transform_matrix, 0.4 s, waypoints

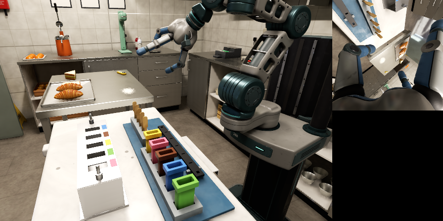R 397 -223 1175, 35 -61 -71, 13 -72 68, 95, tips 0 -55 158, 124 0 138, 0 59 158, -124 0 138. Base. Camera 776 420 1297, -48 -77 -41, -85 53 0
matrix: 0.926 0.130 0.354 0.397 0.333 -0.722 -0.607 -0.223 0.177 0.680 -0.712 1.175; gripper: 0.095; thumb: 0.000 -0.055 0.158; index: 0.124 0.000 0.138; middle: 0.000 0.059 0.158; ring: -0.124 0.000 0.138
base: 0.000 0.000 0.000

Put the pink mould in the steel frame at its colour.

matrix: 0.722 0.578 0.380 0.438 0.673 -0.461 -0.578 -0.197 -0.159 0.674 -0.722 1.184; gripper: 0.059; thumb: 0.000 -0.035 0.158; middle: 0.000 0.039 0.158
